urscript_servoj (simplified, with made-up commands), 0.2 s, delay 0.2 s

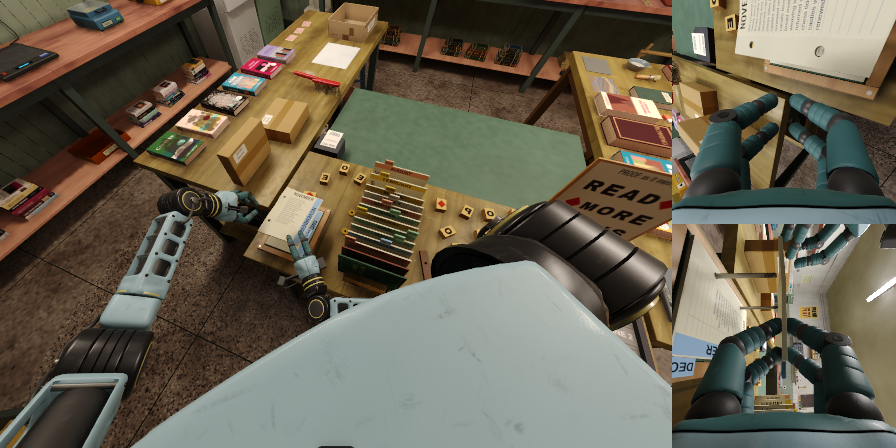R joints -6 11 -53 78 76 63 -61, 436 -80 124, 99 -11 3, -3 0 100, 0, tips 19 -6 130, 19 7 130, -19 6 130, -19 -7 130. L joints 41 10 -43 62 -125 59 160, 595 3 149, 27 -54 -80, -63 52 -57, 11, tips 19 13 131, 19 -14 131, -19 -14 131, -19 14 131. Torso joints 915. Base. Head -30 60. Camera 110 -34 739, 43 -25 -87, -50 -87 0
right: servoj([-0.1130, 0.1897, -0.9219, 1.3565, 1.3199, 1.1047, -1.0599])
right: rq_move(255)
right: set_thumb([0.019, -0.006, 0.130])
right: set_index([0.019, 0.007, 0.130])
right: set_middle([-0.019, 0.006, 0.130])
right: set_ring([-0.019, -0.007, 0.130])
left: servoj([0.7144, 0.1732, -0.7520, 1.0788, -2.1793, 1.0247, 2.7947])
left: rq_move(230)
left: set_thumb([0.019, 0.013, 0.131])
left: set_index([0.019, -0.014, 0.131])
left: set_middle([-0.019, -0.014, 0.131])
left: set_ring([-0.019, 0.014, 0.131])
set_torso([0.915])
set_base([0.000, 0.000, 0.0000])
set_head([-0.5240, 1.0466])

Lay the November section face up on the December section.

right: servoj([-0.1261, 0.1922, -0.9105, 1.3776, 1.3456, 1.0802, -1.0899])
right: set_thumb([0.019, 0.021, 0.113])
right: set_index([0.019, -0.033, 0.096])
right: set_middle([-0.019, -0.033, 0.096])
right: set_ring([-0.019, 0.031, 0.097])
left: servoj([0.7143, 0.1733, -0.7521, 1.0798, -2.1798, 1.0248, 2.7955])
left: rq_move(229)
left: set_thumb([0.019, 0.014, 0.131])
set_base([0.000, 0.000, 0.0001])
